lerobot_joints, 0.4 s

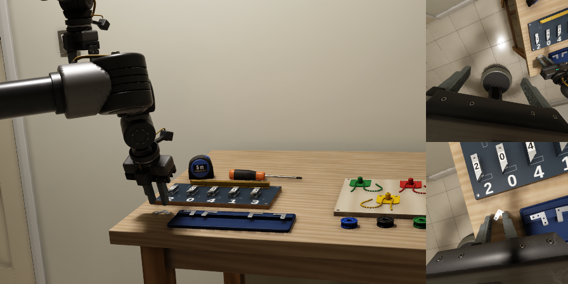R joints 94 25 -106 88 -55 -7 -57, 639 -137 37, 32 22 -92, 50 -86 -4, 24. L joints 130 -3 -137 55 -77 60 138, 618 135 323, 0 0 -100, 0 -100 0, 110. Torso joints 659. Camera -91 -1304 476, 60 77 -22, 78 -63 -7
{"right_j1.pos": 93.7, "right_j2.pos": 24.8, "right_j3.pos": -106.2, "right_j4.pos": 88.3, "right_j5.pos": -55.2, "right_j6.pos": -7.0, "right_j7.pos": -56.8, "right_grip.pos": 22, "left_j1.pos": 130.2, "left_j2.pos": -3.4, "left_j3.pos": -136.9, "left_j4.pos": 55.2, "left_j5.pos": -77.2, "left_j6.pos": 59.6, "left_j7.pos": 137.8, "left_grip.pos": 100, "t1.pos": 658.8}

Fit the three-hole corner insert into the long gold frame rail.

{"right_j1.pos": 93.2, "right_j2.pos": 17.0, "right_j3.pos": -105.2, "right_j4.pos": 91.2, "right_j5.pos": -69.1, "right_j6.pos": -22.6, "right_j7.pos": -16.1, "right_grip.pos": 22, "left_j1.pos": 130.3, "left_j2.pos": -3.6, "left_j3.pos": -137.3, "left_j4.pos": 55.0, "left_j5.pos": -77.2, "left_j6.pos": 60.0, "left_j7.pos": 137.6, "left_grip.pos": 100, "t1.pos": 658.0}
